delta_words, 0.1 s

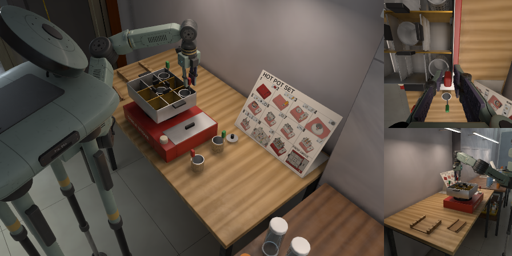R -12 832 1195, 0 100 0, 79 0 61, 24. Base. Camera 1080, 0 68 73, 100 0 0

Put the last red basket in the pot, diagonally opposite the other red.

R up 3 tipaway 0
